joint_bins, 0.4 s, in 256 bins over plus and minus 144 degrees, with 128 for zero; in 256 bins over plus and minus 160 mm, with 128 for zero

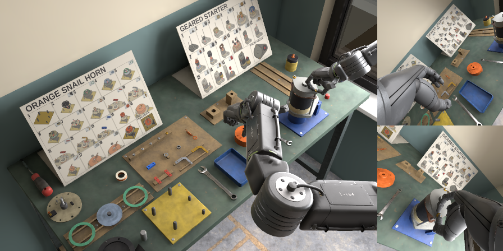R joints 109 39 -122 116 55 -66 96, 528 -142 181, 0 -3 -100, 99 -13 0, 2, tips 13 29 90, 21 48 92, 6 38 53, -8 34 48, -18 34 43. L joints 124 61 -124 114 79 -51 42, 532 239 272, 0 0 -100, -97 26 0, 37, tips 13 -14 105, 20 -64 105, 6 -64 106, -8 -34 55, -18 -32 50. Torso joints 765. Base. Camera 22 863 1164, 51 -43 -74, -66 -76 -1

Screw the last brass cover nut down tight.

128 133 127 121 152 150 72 32 129 125 129 123 134 128 128 128 132 128 128 131 127 128 131 128 128 128 128 128 128 128 116 128 128 128 128 128 128 128 128 128 128 128 128 128 128 128 129 128 128 128
